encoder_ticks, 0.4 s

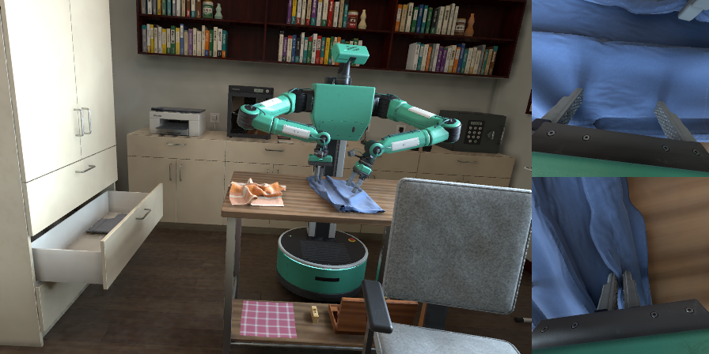R joints 77 40 -103 127 68 -80 90, 399 -131 466, 1 0 -100, 1 -100 0, 9. L joints 78 33 -104 114 74 -53 -6, 469 22 457, 1 -38 -92, -100 -2 0, 109. Torso joints 610. Base. Camera 2075 -377 909, -97 -1 -26, -3 100 6
2919,2506,877,3498,2820,1141,3070,9,2933,2428,864,3340,2889,1445,1976,109,610,0,0,2048

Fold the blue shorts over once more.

2941,2552,892,3526,2848,1130,3044,7,2931,2427,862,3338,2887,1445,1977,109,610,0,0,2048
